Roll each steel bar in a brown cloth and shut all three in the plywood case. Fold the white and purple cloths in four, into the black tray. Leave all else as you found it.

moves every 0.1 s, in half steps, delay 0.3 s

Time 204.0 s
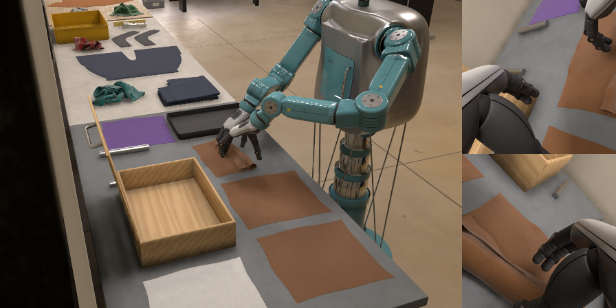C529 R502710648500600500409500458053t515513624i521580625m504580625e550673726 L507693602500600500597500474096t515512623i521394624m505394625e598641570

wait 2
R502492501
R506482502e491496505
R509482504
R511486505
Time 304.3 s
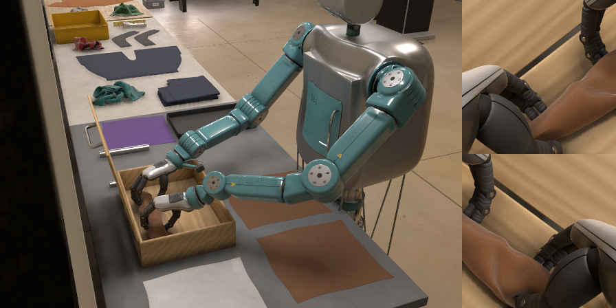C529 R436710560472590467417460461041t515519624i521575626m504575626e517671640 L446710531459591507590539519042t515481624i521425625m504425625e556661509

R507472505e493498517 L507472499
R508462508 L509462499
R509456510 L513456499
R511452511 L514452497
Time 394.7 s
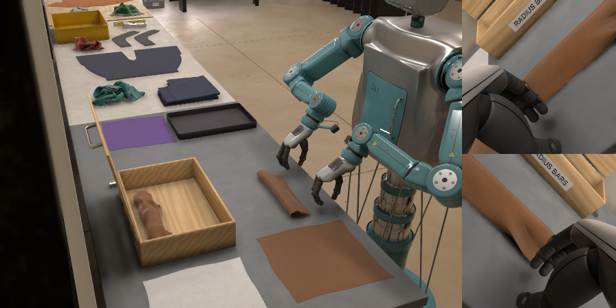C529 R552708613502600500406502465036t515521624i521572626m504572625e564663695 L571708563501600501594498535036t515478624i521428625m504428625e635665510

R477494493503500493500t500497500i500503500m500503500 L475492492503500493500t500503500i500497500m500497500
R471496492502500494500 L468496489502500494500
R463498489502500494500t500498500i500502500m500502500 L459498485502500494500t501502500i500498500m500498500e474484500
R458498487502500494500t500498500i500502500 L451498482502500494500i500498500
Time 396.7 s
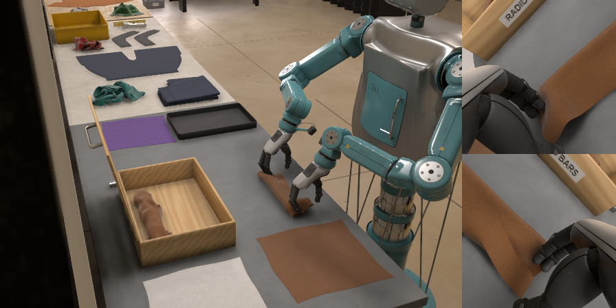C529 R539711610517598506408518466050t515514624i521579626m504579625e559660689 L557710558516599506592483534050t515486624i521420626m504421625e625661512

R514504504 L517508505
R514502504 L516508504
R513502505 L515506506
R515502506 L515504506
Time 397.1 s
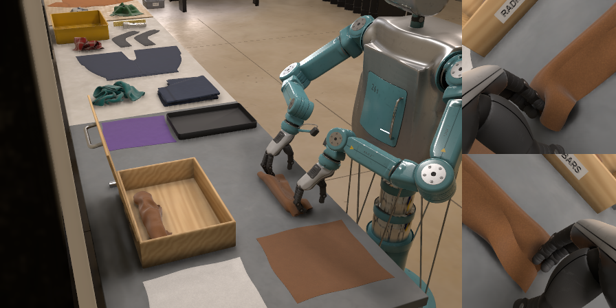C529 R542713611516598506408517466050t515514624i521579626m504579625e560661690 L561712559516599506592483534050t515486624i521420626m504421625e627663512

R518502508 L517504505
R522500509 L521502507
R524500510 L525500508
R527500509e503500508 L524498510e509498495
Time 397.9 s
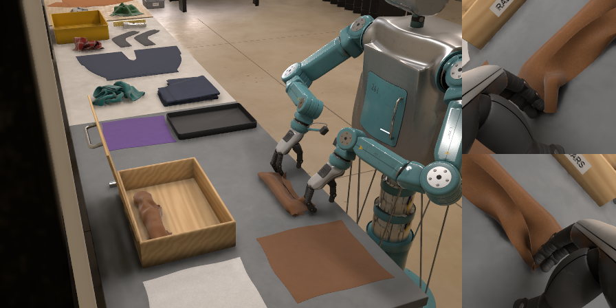C529 R550713614516598506408517466050t515514624i521579626m504579625e562662693 L569713562516599506592483534050t515486624i521420626m504421625e631664511

R517496507 L518496508
R513492505 L516490504
R512486503 L514484504
R509482504 L511482505
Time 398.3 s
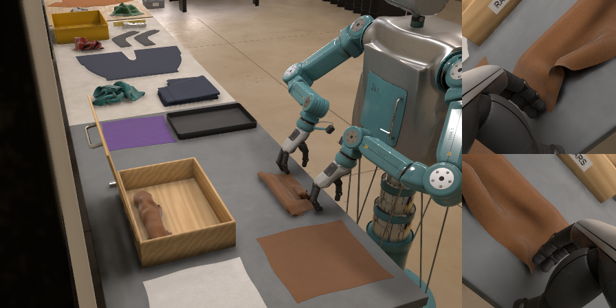C529 R555713616516598506408517466050t515514624i521579626m504579625e564663695 L573713564516598506592483534050t515486624i521420626m504421625e633665511

R506486502 L507488503
hold
hold
hold
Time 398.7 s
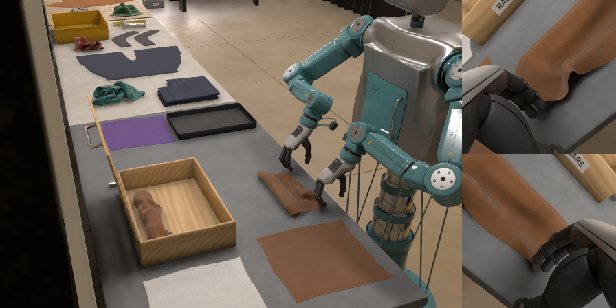C529 R557710617516598506408517466050t515514624i521579626m504579625e564662696 L576709565516599506592483534050t515486624i521420626m504421625e634665510

R498486499497500501500m500501500 L498486499501500503500m500499500
R496474498495500502500t500499500i500501500 L496474500502502505500t500501500i500499500
R495470496494500504500 L494470500502502505500
R493472495494498504500m500501500 L494472500502500505500t500501500m500499500
R492478494495498502500t500499500i500501500 L492480499504500506500
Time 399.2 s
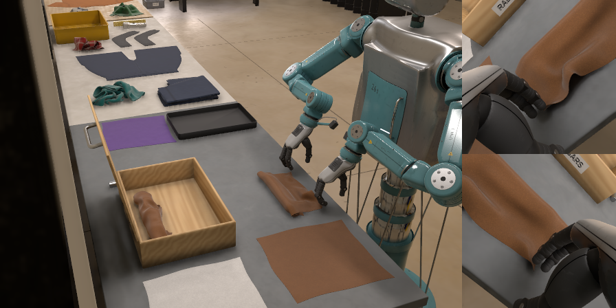C529 R557709617516599505408517465050t515514624i521579626m504579625e563662696 L576708565516599506592483534050t515486624i521420626m504421625e634664510

R488486493495498502500t500499500m500501500 L489486500504502506500t500501500i500499500m500499500
R483494489492498503500 L481494499504502506500
R477500484492498503500t500499500i500501500m500501500 L472498499503502508500t500501500i500499500m500499500
R469502476490498502500 L461500499505504509500
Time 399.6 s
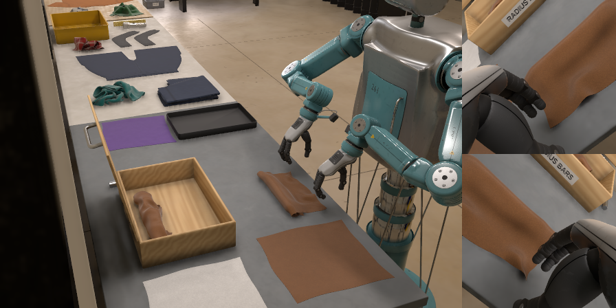C529 R556703615514599501408513464052t515513624i521580626m504580625e562661697 L575703565511599508593487533052t515487624i521420626m504420625e633663509

R461500469490498502500t500499500i500501500m500501500e489492489 L451500499505504509500t500501500i500499500m500499500e485492500
R455500464490496502500 L442502499505504509500e479492504
R452502460491496505500t500499500i500501500m500501500 L435502501505504509500t500501500i500499500m500499500e477496508
R451502458491498505500 L435502501505504509500t500501500e476498511
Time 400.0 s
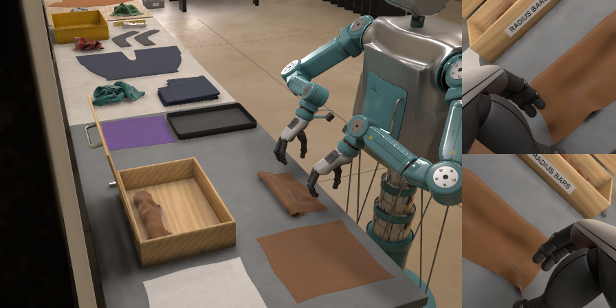C529 R550702611512599494408509462054t515512624i521581626m504581625e561660696 L567702565506599512595491531054t515487624i521419625m504419625e632662508

R452502458490498504500t500499500i500501500m500501500 L435502499505504509500t500501500i500499500m500499500
R455502462490496502500t500499500 L442502499505502509500t500501500
R461502469490496502500t500499500i500501500m500501500 L448502500506502511500t500501500i500499500m501499500
R471502477490496504500t500499500 L461502501506504511500
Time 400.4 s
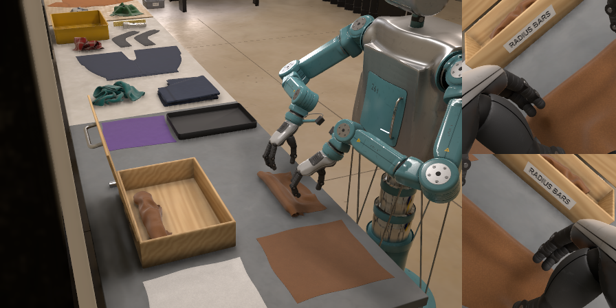C529 R541702603510599490409505459055t515512624i521582626m504582625e559659692 L555702565501599514596495528055t515488624i521418625m504418625e628661510

R480502485491498505500 L474504500505504509500m500499500
R490502492495500502500 L487502499
R497502497497500501500
hold
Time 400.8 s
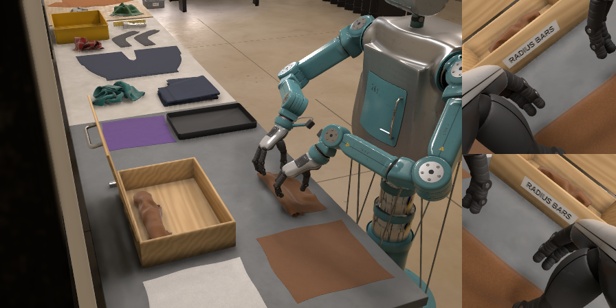C529 R532703596508598483410500457057t515511624i521583626m504583625e558659688 L544703565495598518597500525057t515489624i521417625m504417625e625661512

hold
hold
R500508500 L500510500
R501518498 L499520502
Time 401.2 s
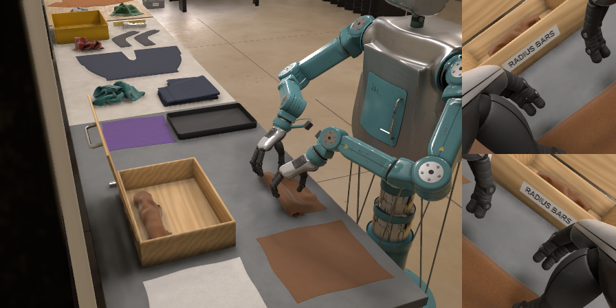C529 R531703594507598480410498456058t515511624i521583626m504583625e559660688 L542703565493598520597502525057t515489624i521417625m504417625e625661512

R501524498 L499524502
R501524498 L499522502
R501522498 L501522503
R501522498 L501522503
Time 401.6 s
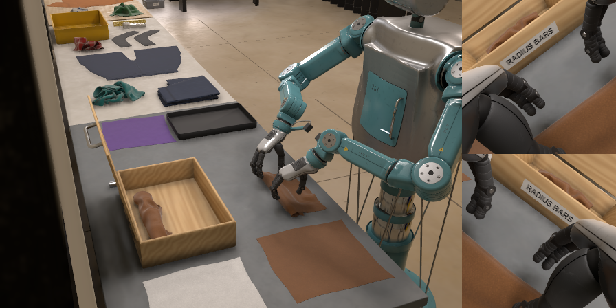C529 R531706594507598481410498456058t515511624i521583626m504583625e560661688 L542706565493598520597502525057t515489624i521417625m504417625e625663513

R501522498 L499522502
R502522501 L499522502
R502522501 L499522502
R501520498 L500522500
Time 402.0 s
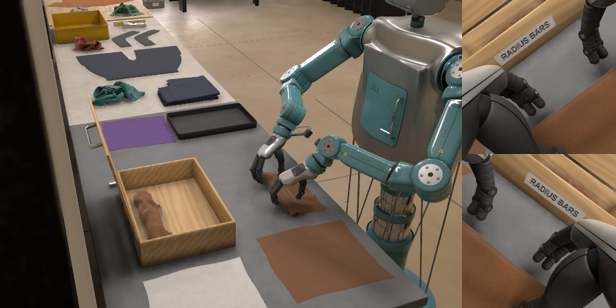C529 R531711594507598480410498456058t515511624i521583626m504583625e561663687 L542711565493598520597502525057t515489624i521417625m504417625e626664515

R501514498 L500514500
R500506500
hold
Lt500501500
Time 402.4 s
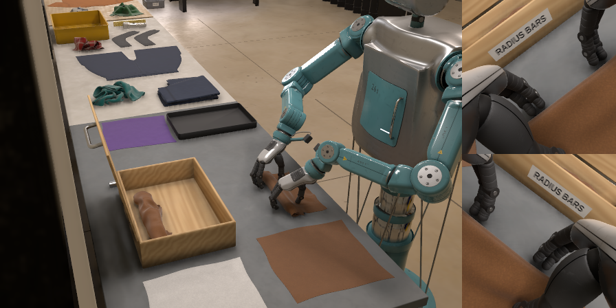C529 R531715594507598480410497456057t515511624i521583626m504583625e562664687 L542714565493598520597502525057t515489624i521417625m504417625e626666516

hold
Rt500505500i500495500m500495500 Lt500495500i500505500m500505501
hold
Rt500505500i500495500 Lt500495500i500505500m500505500
Rt500504500i500495500m500495500 Lt500496500i500505500m500505500
Rt500504500i500495500 Lt500496500i500505500m500505500
Rt500504500i500495500m500496501 Lt500496500i500505500m500505500
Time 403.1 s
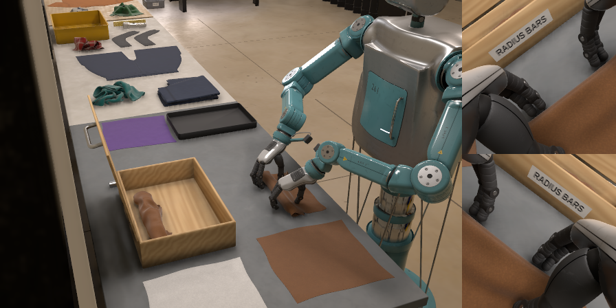C529 R531715594506598480410497456052t515513624i521579626m504580625e562664687 L542714565492598519597503525052t515486624i521421626m504419625e626666516

Rt500504500i500494500m500496501 Lt500496500i500505500m500505500
Rt500504500i500494500m500495500 Lt500496500i500505500m500505500
Rt500504500i500494500m500495500 Lt500496500i500506500m500505500
Rt500504500i500494500m500495500 Lt500496500i500506500m500504500
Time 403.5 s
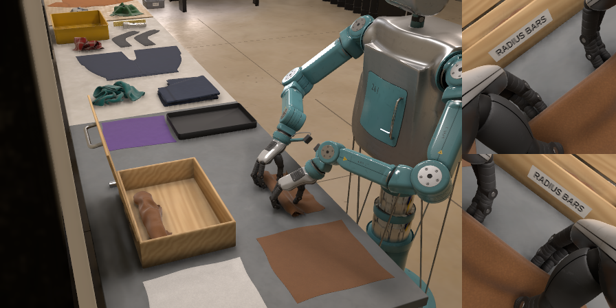C529 R531715594506598480410497456043t515517624i521574626m504576625e562664687 L542714565492598519597503525043t515482624i521426626m504423625e626666516

Rt500505500i500494500m500495500 Lt500496500i500501500m500504501
Rt500505500i500494500m500495500 Lt500496500m500504500
Rt500505500i500499500m500495500 Lt500495500m500504500
Rt500506499m500496500 Lt500495500m500505500
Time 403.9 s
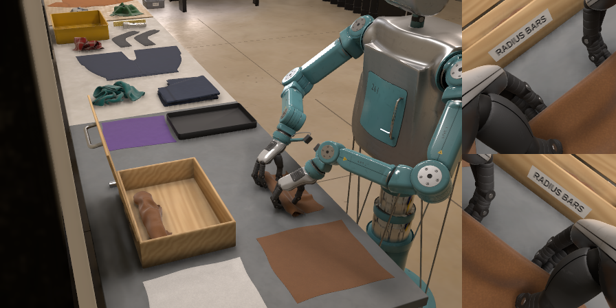C529 R531715594506598480410497456033t515521625i521566626m504572625e562664687 L542714565493598519597502525034t515479624i521431626m504428625e626666516

Rt499507499m500496500 Lt500495500
Ri500499499m500496500 Lt499494500m500499501
Rt499506500m500496501 Lt499494499m500499500
Rt499500500m500496500 Lt499494499
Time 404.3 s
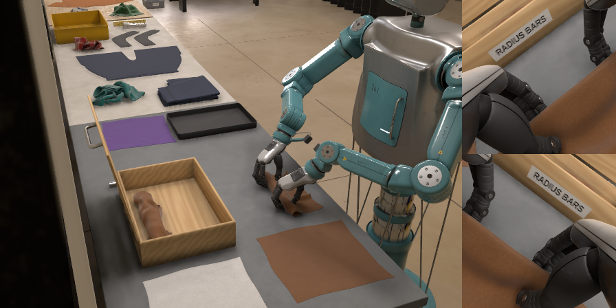C529 R531715594506598480410497456026t516525625i521566626m504566625e562664687 L542714566493598520597502525029t516475625i521430626m504432625e626666516

Rm500495500 Lt499494499
Rt501515496i499490497m500496498
Rt502529490i499482494m500492496 Lt500495499i500506499m500501500
Rt504538484i499476491m500488495 Lt501481494i499515496m500506499
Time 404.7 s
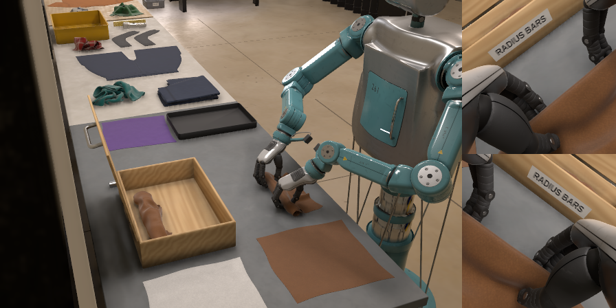C529 R531715594506598480410497456024t515526625i521566626m504564626e562664687 L542714566493598520597502525026t515472625i521430626m504432625e626666516

Lt503469487i499523492m500510497
Lt504465484i499525491m500512496
hold
Ri498475490
